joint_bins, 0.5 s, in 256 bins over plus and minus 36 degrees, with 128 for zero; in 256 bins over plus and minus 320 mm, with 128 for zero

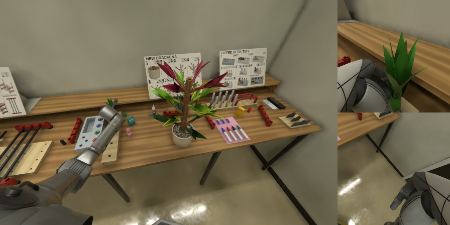R joints 89 123 -89 126 -84 85 -106, 318 -453 357, -33 33 -88, 50 -74 -46, 14, tips 15 29 134, 17 72 136, 7 47 80, -11 43 71. L joints 20 31 -6 71 -10 -58 111, 717 568 60, 60 -6 -80, -10 -99 0, 33, tips 15 -26 134, 25 -75 135, 7 -75 135, -11 -44 71. Torso joints 747. Base. Camera 134 18 711, 71 16 -69, 22 -98 0

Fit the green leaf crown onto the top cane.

128 128 128 128 128 128 128 34 128 128 128 128 128 128 128 128 128 128 128 128 128 128 128 128 128 128 128 45 129 125 128 128 131 128 128 132 128 128 128 128 128 128 128 128
